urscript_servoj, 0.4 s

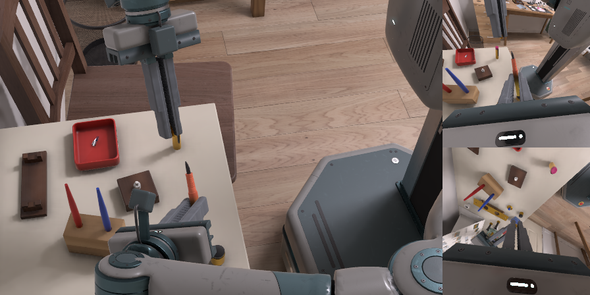R joints 104 10 -84 82 -67 72 -38, 607 157 1026, -3 51 -86, -94 -31 -15, 7. L joints 100 48 -103 71 153 -97 103, 593 262 958, -44 -70 -56, -90 32 30, 13. Torso joints 558. Base. Camera 681 789 1787, -15 -60 -79, -97 24 0
servoj([1.8189, 0.1764, -1.4582, 1.4246, -1.1713, 1.2502, -0.6586]) # right
rq_move(242) # right
servoj([1.7447, 0.8391, -1.7956, 1.2370, 2.6710, -1.6848, 1.8025]) # left
rq_move(230) # left
set_torso([0.558])
set_base([0.000, 0.000, 0.0000])

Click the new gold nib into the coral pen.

servoj([1.7368, 0.1821, -1.3475, 1.4693, -1.2223, 1.1833, -1.0998]) # right
rq_move(255) # right
rq_move(255) # left
set_base([0.000, 0.000, 0.0001])
